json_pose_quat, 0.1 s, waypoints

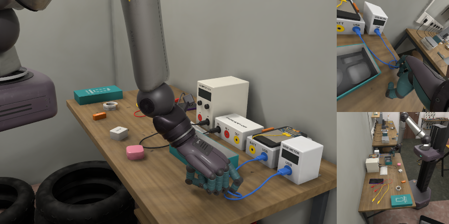R 336 -353 9, 9 2 -100, 29 -96 0, 28, tips 16 19 107, 16 81 106, 6 44 76, -10 40 66, -21 39 59. Base. Camera -146 -692 408, 67 65 -35, 70 -72 0
{"arm": {"position": [0.336, -0.353, 0.009], "rotation": [0.005, -0.988, -0.148, -0.048], "gripper": 0.028, "thumb": [0.016, 0.019, 0.107], "index": [0.016, 0.081, 0.106], "middle": [0.006, 0.044, 0.076], "ring": [-0.010, 0.040, 0.066], "little": [-0.021, 0.039, 0.059]}, "base": [0.000, 0.000, 0.000]}

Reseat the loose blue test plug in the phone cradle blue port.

{"arm": {"position": [0.336, -0.356, 0.009], "rotation": [0.007, -0.987, -0.151, -0.050], "gripper": 0.030, "thumb": [0.016, 0.018, 0.107], "index": [0.015, 0.081, 0.107]}}
